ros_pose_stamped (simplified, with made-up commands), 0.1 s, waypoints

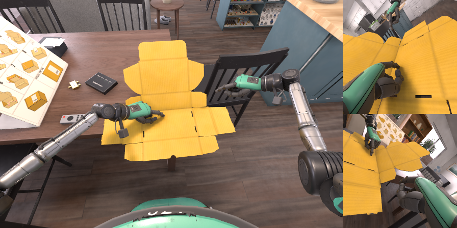R 553 -301 806, 17 30 -94, 46 82 34, 0, tips 33 78 95, 29 110 122, 6 40 64, -10 38 59, -22 37 55. L 481 65 744, 10 -17 -98, -48 86 -20, 0, tips 33 -78 95, 29 -115 119, 5 -40 64, -10 -38 58, -22 -38 54. Base. Head -4 50. Camera 111 -4 1324, 57 -5 -82, -7 -100 1
right_pose: {position: {x: 0.5535, y: -0.3008, z: 0.8061}, orientation: {x: 0.250, y: 0.953, z: 0.169, w: 0.043}}
right_gripper: {position: 0.0000}
right_thumb: {thumb_x: 0.0329, thumb_y: 0.0781, thumb_z: 0.0947}
right_index: {index_x: 0.0290, index_y: 0.1098, index_z: 0.1216}
right_middle: {middle_x: 0.0056, middle_y: 0.0403, middle_z: 0.0643}
right_ring: {ring_x: -0.0096, ring_y: 0.0380, ring_z: 0.0590}
right_little: {little_x: -0.0219, little_y: 0.0374, little_z: 0.0549}
left_pose: {position: {x: 0.4810, y: 0.0654, z: 0.7435}, orientation: {x: -0.250, y: 0.963, z: -0.096, w: 0.026}}
left_gripper: {position: 0.0000}
left_thumb: {thumb_x: 0.0331, thumb_y: -0.0781, thumb_z: 0.0948}
left_index: {index_x: 0.0293, index_y: -0.1147, index_z: 0.1188}
left_middle: {middle_x: 0.0052, middle_y: -0.0404, middle_z: 0.0642}
left_ring: {ring_x: -0.0097, ring_y: -0.0378, ring_z: 0.0584}
left_little: {little_x: -0.0220, little_y: -0.0378, little_z: 0.0543}
base: {forward: 0.0000, left: 0.0000, turn_left: 0.000}
head: {pan: -0.071, tilt: 0.872}

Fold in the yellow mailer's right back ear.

right_pose: {position: {x: 0.5548, y: -0.3013, z: 0.8054}, orientation: {x: 0.251, y: 0.952, z: 0.170, w: 0.044}}
right_gripper: {position: 0.0002}
right_thumb: {thumb_x: 0.0325, thumb_y: 0.0783, thumb_z: 0.0944}
right_middle: {middle_x: 0.0056, middle_y: 0.0403, middle_z: 0.0642}
right_ring: {ring_x: -0.0095, ring_y: 0.0371, ring_z: 0.0596}
right_little: {little_x: -0.0212, little_y: 0.0370, little_z: 0.0550}
left_pose: {position: {x: 0.4798, y: 0.0652, z: 0.7284}, orientation: {x: -0.249, y: 0.965, z: -0.076, w: 0.017}}
left_thumb: {thumb_x: 0.0331, thumb_y: -0.0777, thumb_z: 0.0950}
left_index: {index_x: 0.0286, index_y: -0.1060, index_z: 0.1233}
left_middle: {middle_x: 0.0052, middle_y: -0.0404, middle_z: 0.0641}
left_ring: {ring_x: -0.0096, ring_y: -0.0371, ring_z: 0.0597}
left_little: {little_x: -0.0219, little_y: -0.0378, little_z: 0.0543}
base: {forward: 0.0001, left: -0.0001, turn_left: 0.000}
head: {pan: -0.087, tilt: 0.859}
